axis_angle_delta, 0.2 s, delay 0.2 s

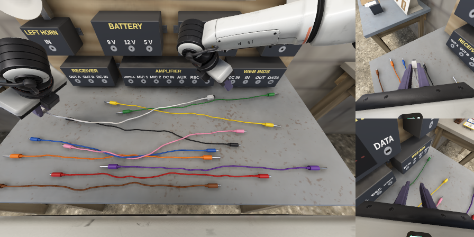R 563 -172 125, 35 -54 -77, -84 -54 1, 35. L 432 415 136, 24 59 -77, 93 -37 0, 17. Base. Head 0 54. Camera 144 0 479, 59 0 -81, 0 -100 0

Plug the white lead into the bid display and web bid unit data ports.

right position: 3.5 3.3 -3.3; rotation: 0.11 -0.22 -0.97 2.5
left position: 0.0 -0.1 0.0; gripper: 0.0
base: 0.0 0.0 0.0
